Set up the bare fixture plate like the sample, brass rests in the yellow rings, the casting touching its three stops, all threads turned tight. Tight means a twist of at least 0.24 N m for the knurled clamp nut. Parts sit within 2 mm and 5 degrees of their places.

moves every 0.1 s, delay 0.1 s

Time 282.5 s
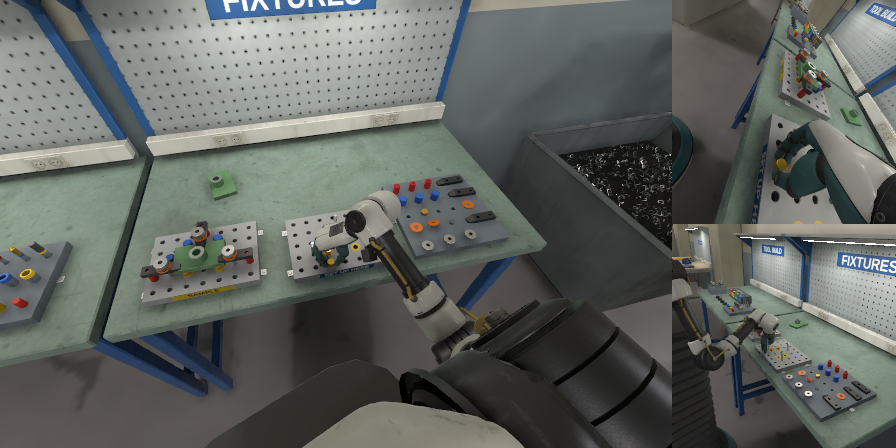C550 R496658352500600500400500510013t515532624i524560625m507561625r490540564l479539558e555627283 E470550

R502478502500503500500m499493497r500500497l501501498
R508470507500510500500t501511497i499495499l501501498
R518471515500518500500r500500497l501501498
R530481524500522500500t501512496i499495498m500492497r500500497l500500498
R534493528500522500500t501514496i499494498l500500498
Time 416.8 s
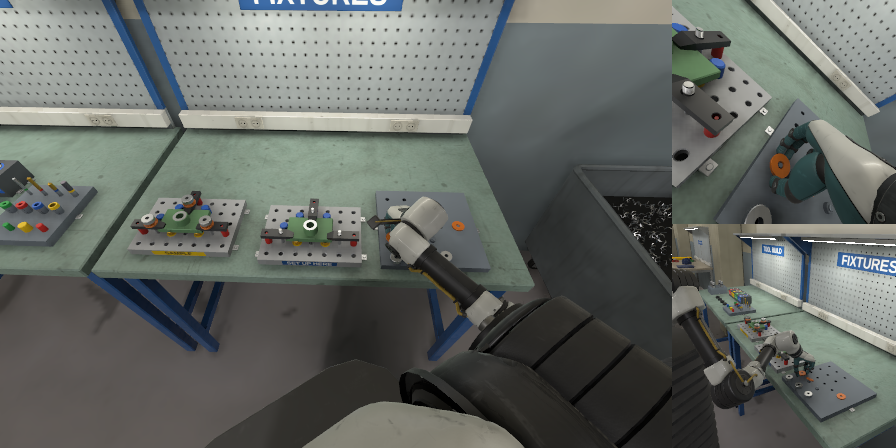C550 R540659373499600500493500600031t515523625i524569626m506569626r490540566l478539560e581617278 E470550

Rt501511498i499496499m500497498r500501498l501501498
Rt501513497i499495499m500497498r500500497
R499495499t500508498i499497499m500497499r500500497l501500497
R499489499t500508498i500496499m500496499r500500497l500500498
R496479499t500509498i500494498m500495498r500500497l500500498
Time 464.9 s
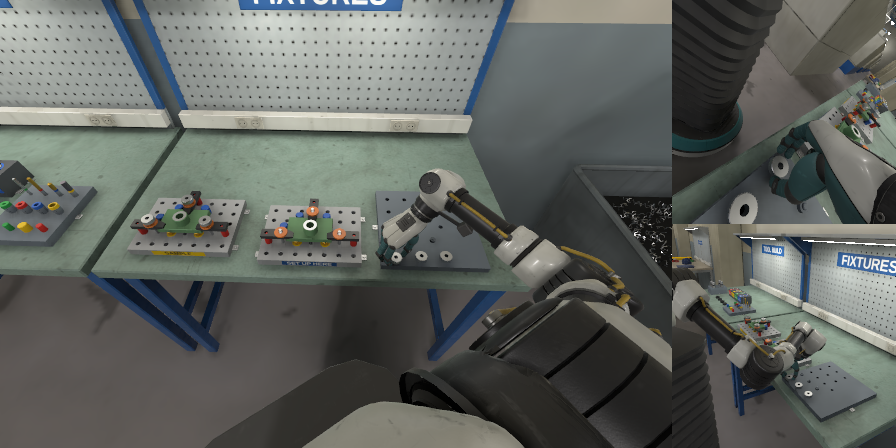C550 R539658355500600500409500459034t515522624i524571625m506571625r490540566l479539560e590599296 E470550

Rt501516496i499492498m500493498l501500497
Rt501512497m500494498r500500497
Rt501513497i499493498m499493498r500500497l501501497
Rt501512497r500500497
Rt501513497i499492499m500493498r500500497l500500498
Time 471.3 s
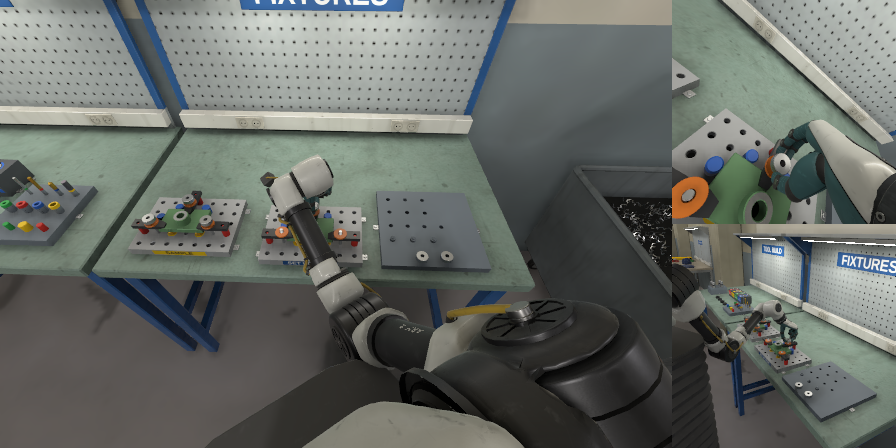C550 R484645390499600499510501599024t515528624i524567625m506568624r490543555l478542550e509620294 E470550

R501499499500557499500
R501499499500555499500
R501499499500552499500
R501499498500546499500
R501498498500531500500
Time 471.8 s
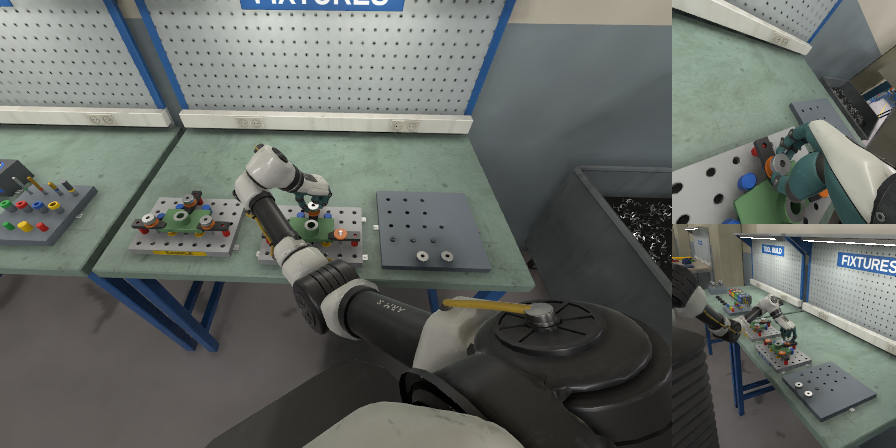C550 R484645390499600500588501547024t515528624i524567625m506567625r490543555l478542550e496606305 E470550

hold
hold
R501499498500500500500
R501499498
hold
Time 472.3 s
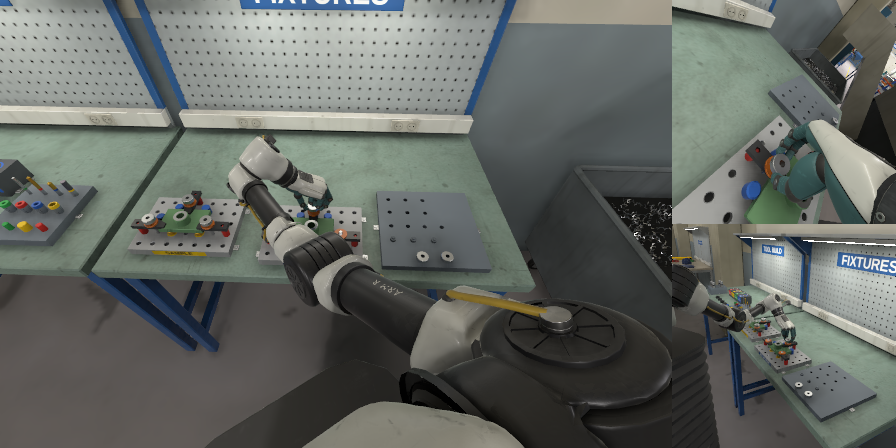C550 R484645390500600501598500521024t515527624i524566625m506567625r490543555l478542550e493598310 E470550

R501499498499501501500t500508498i499496499m500497499
R501499498499504501500t500501500i500499500m500499500
R500499498500496500500t500498500i500502500m500502500
R500499498500477500500t500497500i500504500m500505500
R500499498500461501500t500497500i500505500m500505500
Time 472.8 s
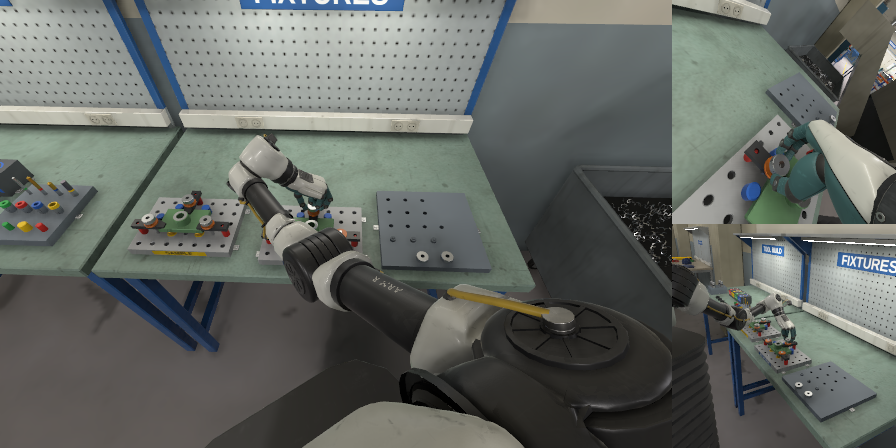C550 R484645390500600500598500520027t515525624i524567625m506567625r490543555l478542550e493598311 E470550

R500499498500451501500
R499498499501446500500i500502500m500502500r500498502l500499502
R500499499501444500500t500499500i500501500r500499503l500499503
R500498499500443500500t500499500i500501500r500498507l501498506
R500498499500441500500t500498500r500500505l500499504
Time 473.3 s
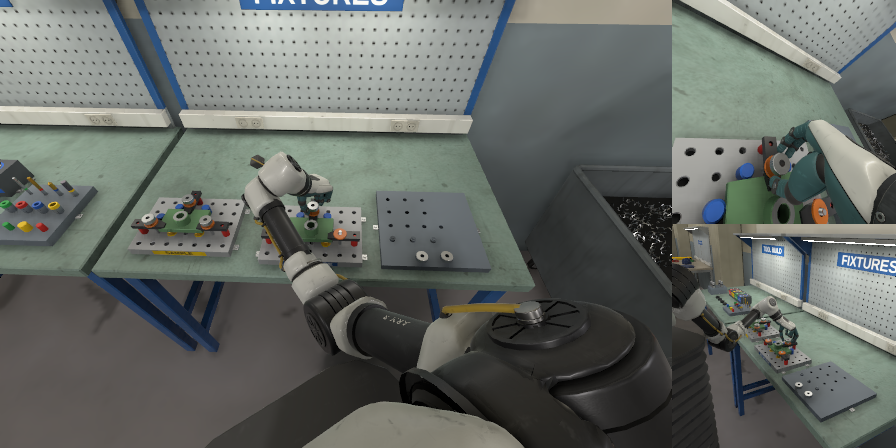C550 R484645390499600500551501586035t515522624i524572625m506573625r490542557l478541552e502616296 E470550

R499498499501442500500r500499503
R500499499501442500500r500500502l500500502
R499498499500443501500r500500502
R499498499499442501500r500500502
R499498498499442500500r500500502l501500502
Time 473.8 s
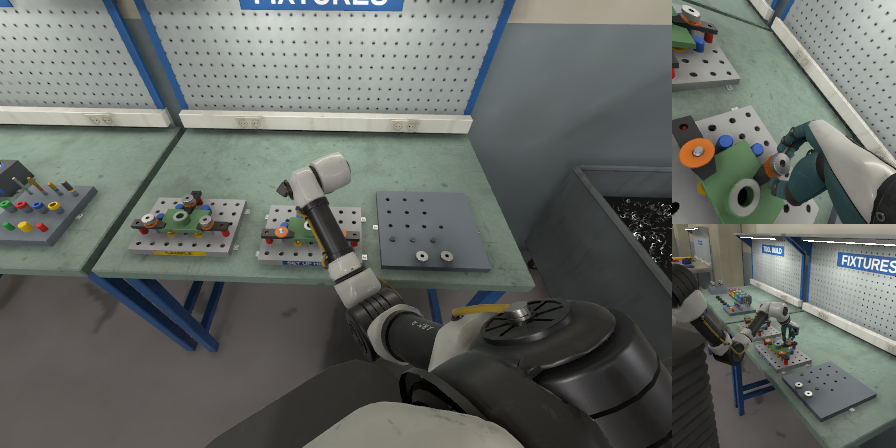C550 R484645390500600500452500588037t515520624i524573625m506573625r490541563l478540557e520622298 E470550

R500498499500442500500
R500498499499443501500t500504500i500496500m500496500r500499502
R500498499499447501500i500495500
R499497498499451501500t500504500i500495500m500496500l500499500
R499497498499460501500t500503500i500495500m500496500
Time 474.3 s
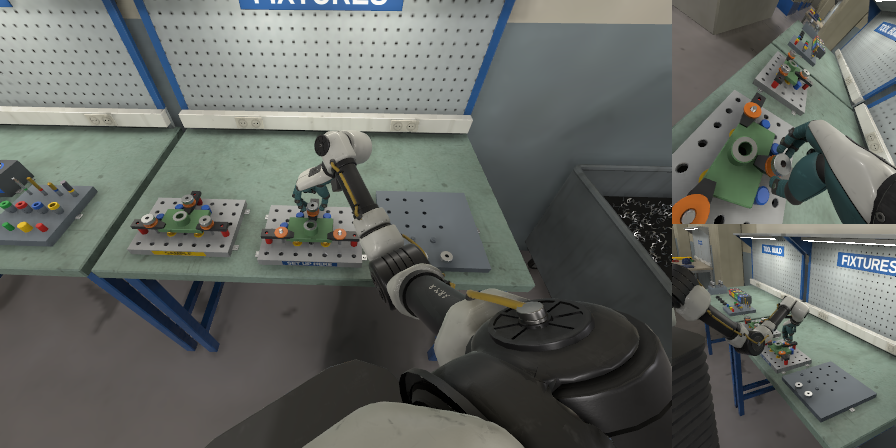C550 R484645390501600500400501508032t515523624i524570625m506570625r490540566l479540559e527610315 E470550

R499497498499475500500t500503500i500495500m500496500
R500497498500488500500t500499500i500495500m500496500
Rt500503500i499499500m500499500
R501498498500508500500t500510498i499497499m500497499r500501498l500501499
R501498499500526500500t501517496i499494498m500495498r500500497l501500497
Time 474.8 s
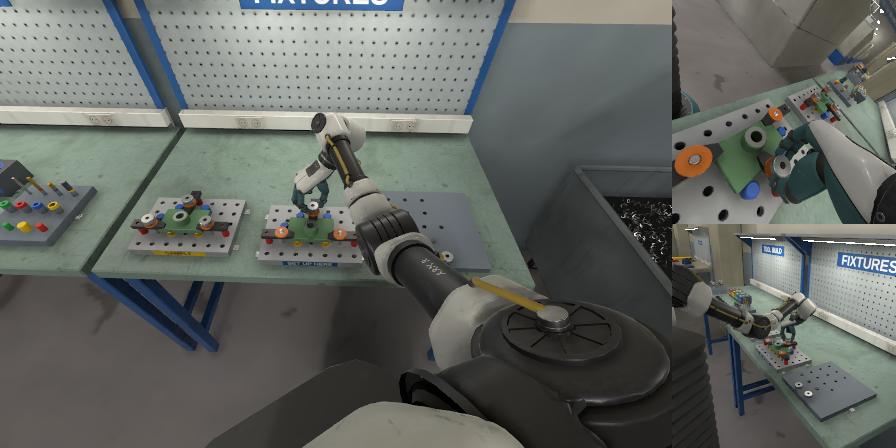C550 R484645389500600500406500467027t516523624i524565626m506566625r490540566l479539559e522599324 E470550

R500498499500540500500t501517495i499492497m500493496r500500497l501501497
R500498498500549500500t501517495i499490497m500490496r500500497
R500498498500554499500t501516496r500500497l501500498
R499498498500557500500r500500497l500500498
R499498499501558500500t503515496r500500497l500500498
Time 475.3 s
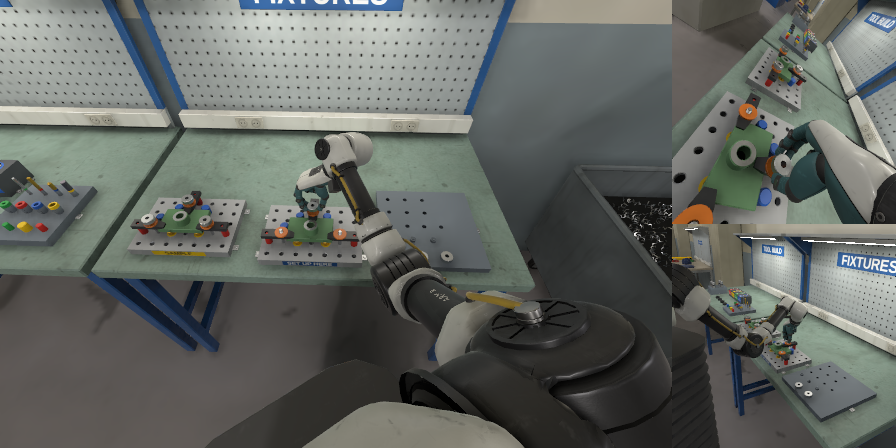C550 R484645389500600499406501534024t514527624i525565625m506567625r490540562l479540556e529615310 E470550

R500498499501558499500
R500498499500558499500t504516496r500501497l500501498
R500498498500558499500
R500498498500558499500
R500498498500557499500i497490497r499501498l500501499
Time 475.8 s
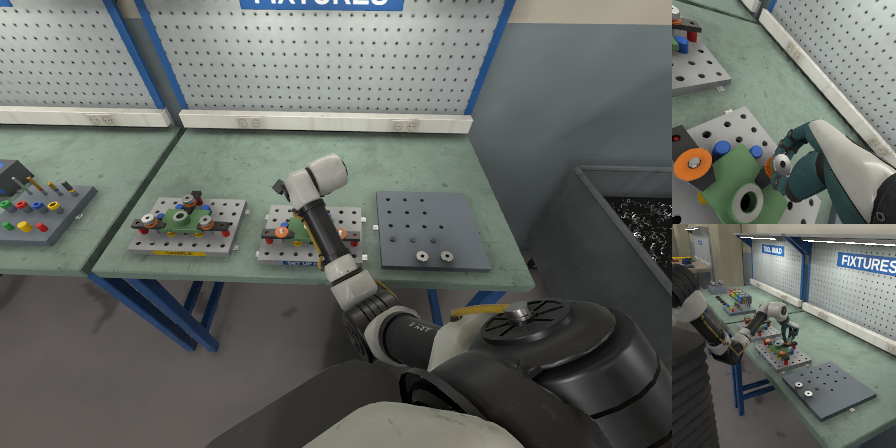C550 R484645390499600499481500598024t515527624i525565625m506566625r491541558l479541553e514622295 E470550

R500498498499558499500
R500498498499558499500
R500498498499557499500m500491497r500502499l500501499
R500498497500554499500
R500498497500549499500
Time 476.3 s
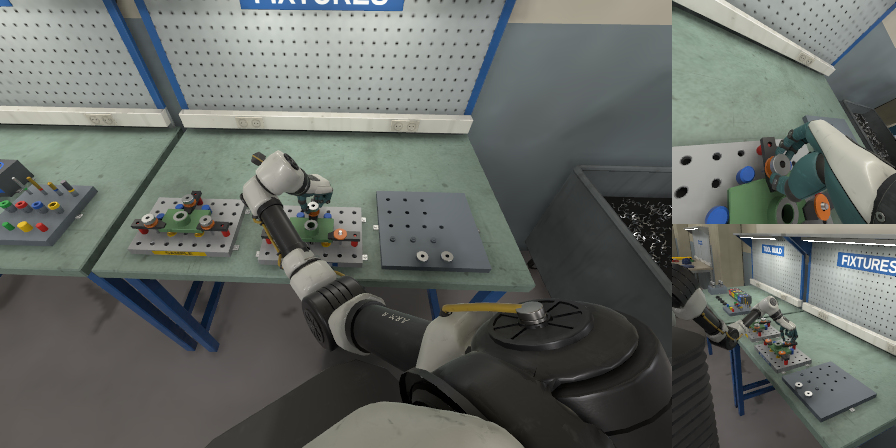C550 R484645390499600500573501568024t516527624i524565625m506566625r490542556l478542551e498612300 E470550

R500498498500540499500t500509498i499495499m500495499
R500498498500525500500t500501500i500499500m500499500r500499500
R500498498500504500500t500498500i500502500m500502500
R500498498500479501500t501497500i500504500m500504500
R499498498500461500500t500495500i500508500m500507500r500499502l500499502
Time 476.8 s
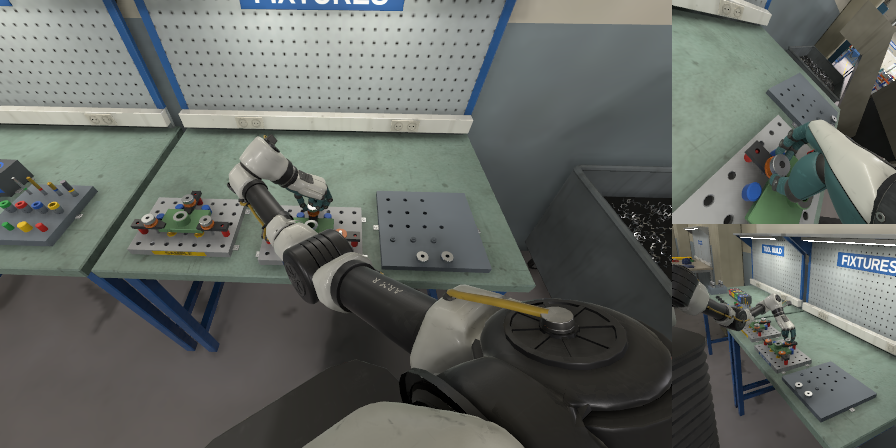C550 R484645390500600501598500520027t516524625i524566626m506567625r490542556l478542551e493598311 E470550

R499498498500450500500r500497503l500499503
R500498498500445500500t499498500i499504500r500499506l500499504
R501499499500444500500r500499504l501498505
R500499499501443500500r500500503l501498504
R499498499501442500500i500499500r500500502l500499502
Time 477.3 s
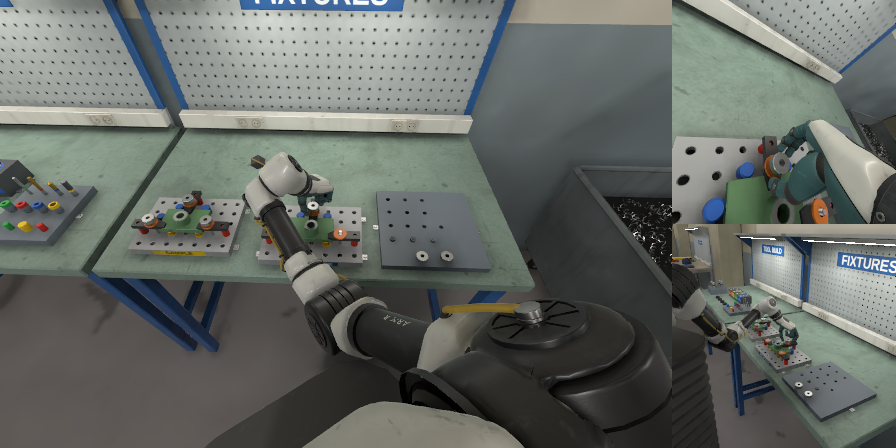C550 R484645390499600499550501587038t515520624i524574626m506574626r490540561l478541555e502616296 E470550

R500498499501442500500r500500502l500500502
R500498499500443500500r500500502
R500498499500443500500r500500502
R499498499500442500500r500500502l501500501
R499498498499442500500
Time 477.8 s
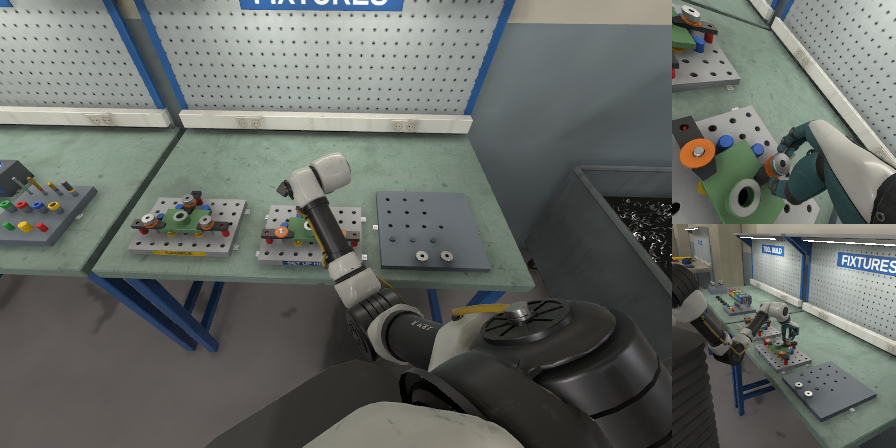C550 R484645390500600500452500588038t515520624i524573626m506574626r490540564l478540559e520622298 E470550

R499498499499441501500r500500501
R500498499499443501500t500505500i500494500m500495500
R500498499499447501500
R500497498499451500500t500505500i500494500m500494500
R500497498500460500500t500505500i500494500m500494500
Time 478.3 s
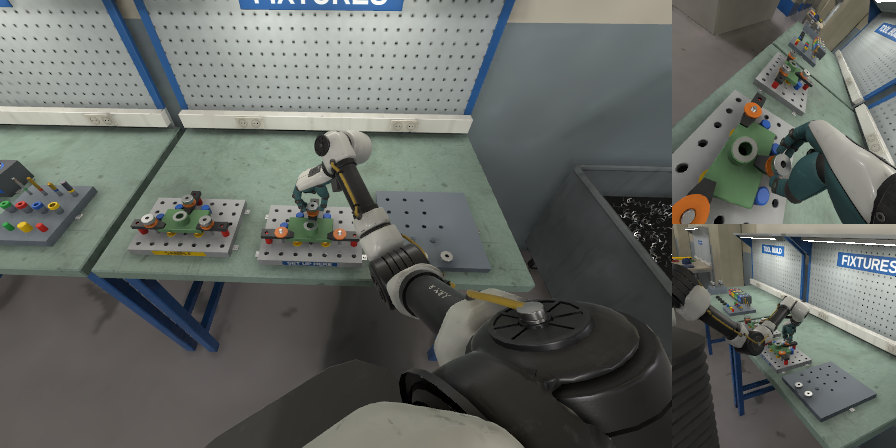C550 R483645390501600500400501507030t515524624i524568626m506570626r490540566l479540559e527610315 E470550

R499497498500475501500t499499500i500499500m500494500
R500497498500488500500t500505499i500497499m500498499
Rt500513497i499494498m500497498r500501498l500500498
R501498498500508500500t501520494i499491497m500494496r500500497
R500498498500526500500t501518495m500493497r500500497l501500497
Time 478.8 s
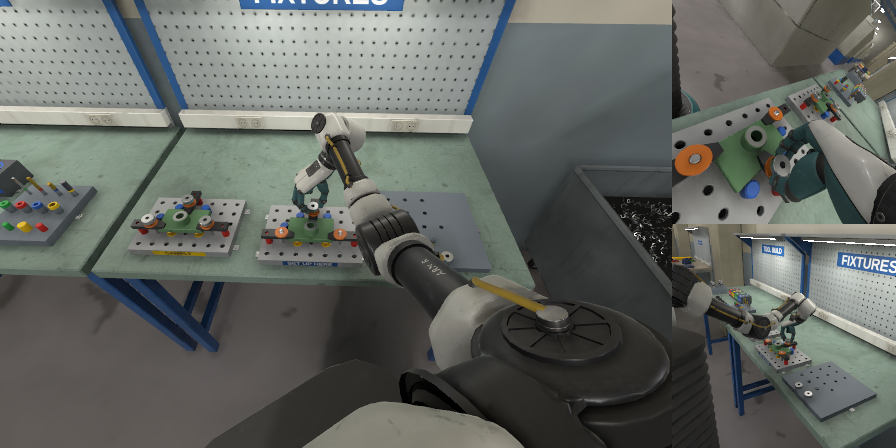C550 R484645389500600500406500467026t516525625i524566626m506567626r490540565l479540559e522599323 E470550

R500498498500540500500t500513497i499493498r500500497
R500498498500549500500t501512497r500500497l501500498
R500498498500555500500t503513497r500500497l500500498
R499498499500557500500t504515496i498492498m500491497r500500497l500500498
R500498499500558500500t504516496i498491498l500500498
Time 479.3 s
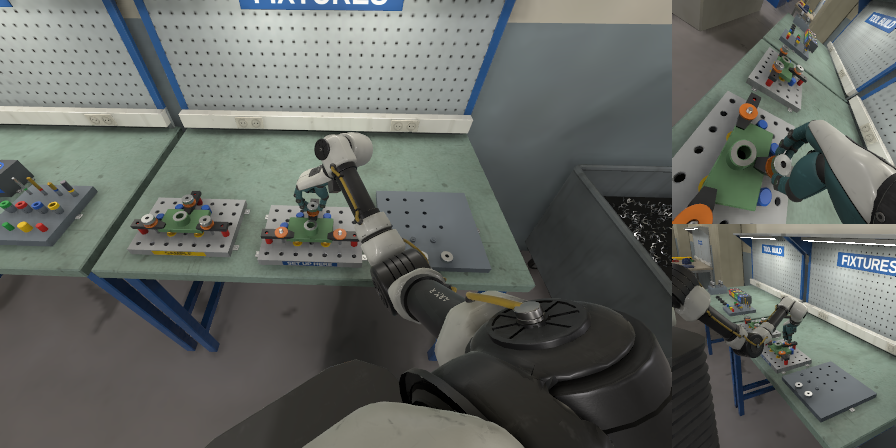C550 R484645389500600499406501534024t514527624i524565625m506567625r490540561l479540555e529615310 E470550

R500498499500557500500t504517496m499490497r500501497l500501498
R500498498500558499500t503517495i498490497l500501498
R500498498500558498500
R500499498500557498500i498489497r499501499l500501499
R500498498500558498500
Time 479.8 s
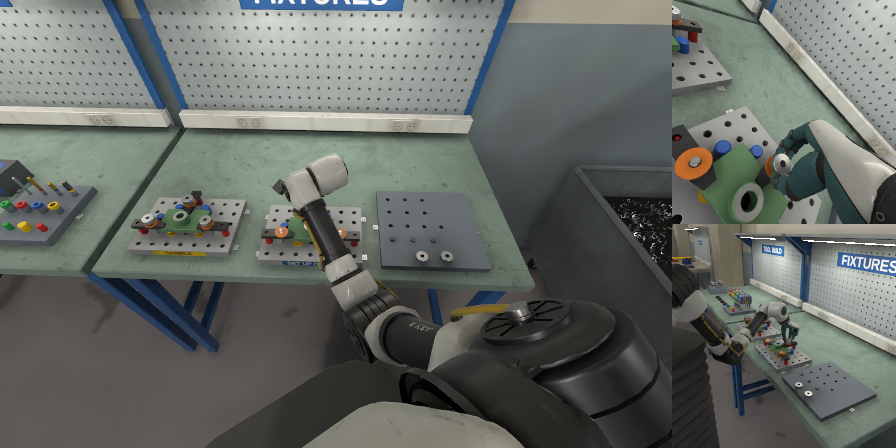C550 R484645390499600499480501598024t516528624i524566626m506567625r491541557l479541552e515622295 E470550

R500498498500558499500
R500499498500559499500r500502499
R500498498500557499500
R500498498499555499500
R500498498499550500500
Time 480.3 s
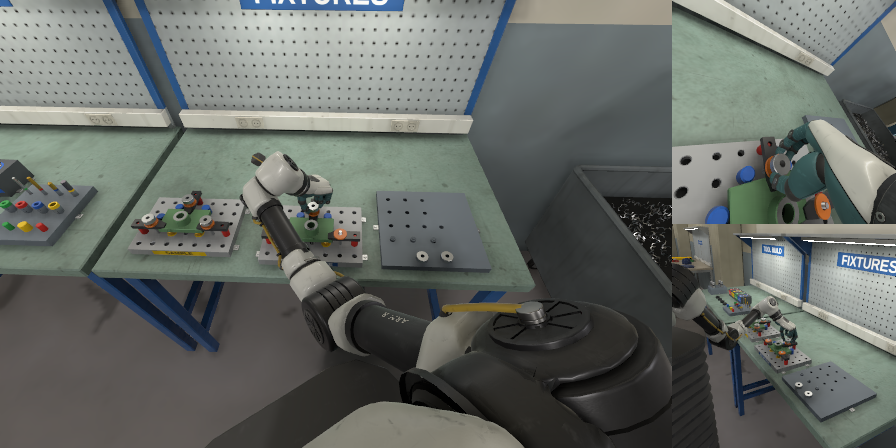C550 R484645390499600500573500568024t517527624i524566626m505566625r490543556l478542551e498612300 E470550

R500498498500538500500
R500498498500520500500
hold
R500498497500501500500t500517495m501493497
hold
